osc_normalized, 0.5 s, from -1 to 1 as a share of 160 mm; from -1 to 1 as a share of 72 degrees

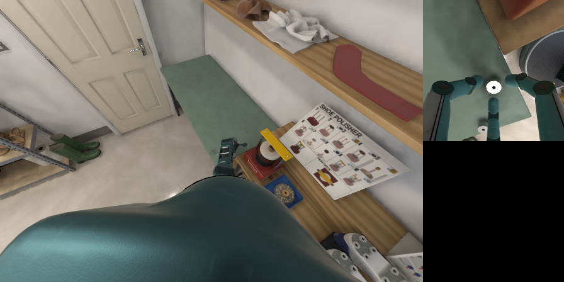R 553 21 26, 0 0 -100, -97 23 0, 42, tips 0 -28 153, 26 15 152, -25 15 153. Camera 95 18 929, 49 14 -86, 27 -96 0

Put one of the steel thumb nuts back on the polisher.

[-0.001, -0.002, -0.054, 0.000, 0.000, 0.000, 0.78, 0.000, 0.045, -0.015, -0.052, -0.028, -0.017, 0.049, -0.030, -0.020]
